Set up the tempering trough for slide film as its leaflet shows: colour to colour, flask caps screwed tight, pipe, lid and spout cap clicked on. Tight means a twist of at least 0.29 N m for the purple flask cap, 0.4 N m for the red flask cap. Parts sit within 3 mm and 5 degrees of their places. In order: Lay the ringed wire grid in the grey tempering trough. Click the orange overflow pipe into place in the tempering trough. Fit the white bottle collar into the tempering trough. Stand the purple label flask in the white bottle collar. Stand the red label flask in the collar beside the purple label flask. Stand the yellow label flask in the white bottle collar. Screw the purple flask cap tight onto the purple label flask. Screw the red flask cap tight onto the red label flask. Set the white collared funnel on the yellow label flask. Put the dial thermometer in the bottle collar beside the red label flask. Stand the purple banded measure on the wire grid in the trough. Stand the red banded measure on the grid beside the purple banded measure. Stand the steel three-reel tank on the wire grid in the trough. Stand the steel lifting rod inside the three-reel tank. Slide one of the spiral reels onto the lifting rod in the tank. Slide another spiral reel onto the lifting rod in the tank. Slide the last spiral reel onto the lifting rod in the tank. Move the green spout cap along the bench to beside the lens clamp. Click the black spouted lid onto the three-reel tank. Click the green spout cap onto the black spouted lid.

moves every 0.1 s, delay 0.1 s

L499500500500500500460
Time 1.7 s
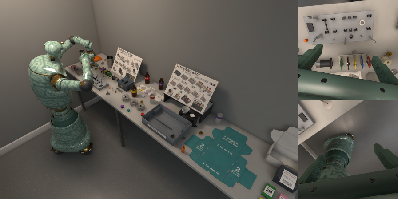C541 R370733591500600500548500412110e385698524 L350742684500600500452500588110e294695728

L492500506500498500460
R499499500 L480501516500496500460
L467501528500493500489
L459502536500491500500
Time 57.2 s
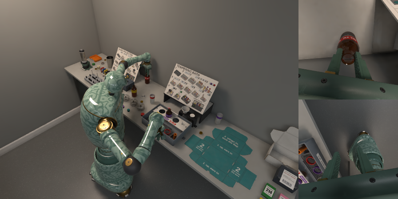C541 R515744430500600500426500433038e483707368 L498769676500600500452500588027e441715630

L500491499
L500476499500500500494
L501462493
L504452482
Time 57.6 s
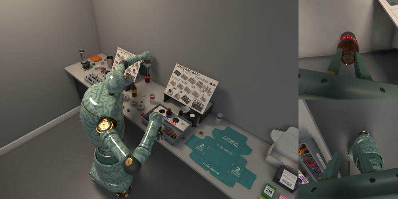C541 R515744431500600500426500433038e483707368 L498763675500600500452500588027e442715630

L507455468
L511468455
L513480446
L513486442
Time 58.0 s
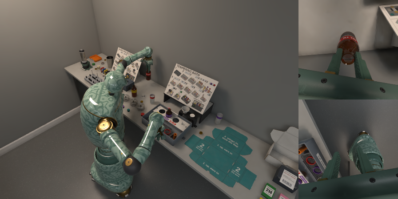C541 R515744430500600500426500433038e483707368 L502748661501600501452499588027e439713630

L513489440
L514490440499501500500
L514490440
L514489440
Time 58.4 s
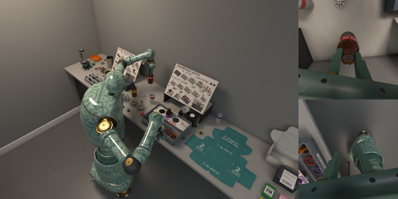C541 R515744430500600500426500433038e483707368 L508743637501600501453499588027e439713630

L515489440
L516489440
L517489440e533493494
L519489441e535489492
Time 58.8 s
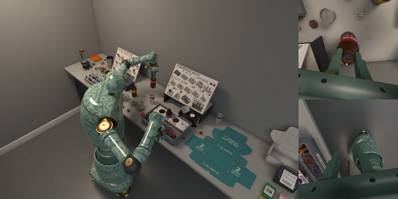C541 R515744430500600500426500433038e483707368 L514739612500600501453499588027e448712629

L520489441e537484489
L520490443500501500500e538480486
L522489443
L523489444
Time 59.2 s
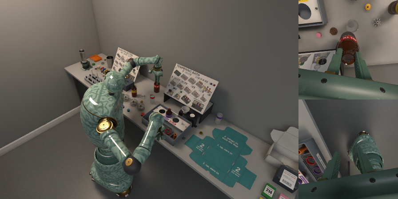C541 R515744430500600500426500433038e483706368 L523735589500600501454499589027e463706624

L524488444
L525489445
L527489445
L528489446
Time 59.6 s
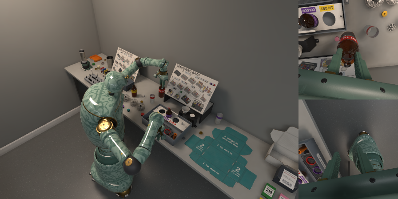C541 R515744430500600500426500433038e483707368 L533730566500600501454499589027e481699613

L528489446e537490456
L529490446499501500500
L529490446
L530489446
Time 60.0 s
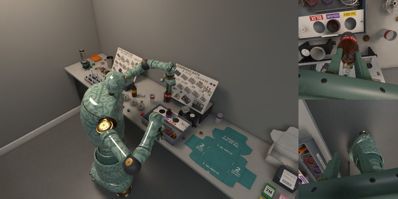C541 R515744430500600500426500433038e483707368 L546726544499600501454499589027e496693596

L529493447
L529500448
L525516454e519514449
L519535466
